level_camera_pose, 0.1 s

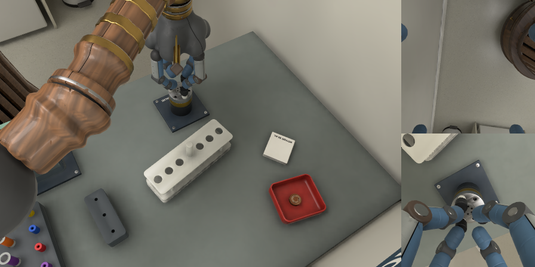R -37 558 476, 0 100 -1, -73 1 68, 24, tips 0 -22 179, 21 0 179, 0 22 179, -21 0 179. L -164 580 964, 0 100 -1, -6 -1 -100, 195, tips 0 110 179, 110 0 179, 0 -110 179, -110 0 179. Base. Camera 688, 2 86 50, 100 -2 0
R491640369500600499427501568024t500500500i500500500m500500500r500500500 L459645491500600499494499400195t500500500i500500500m500500500r500500500 B500500500

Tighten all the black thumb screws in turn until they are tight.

R491639372500600500405500532023t500501500m500500501 L459645491501600499494499400195
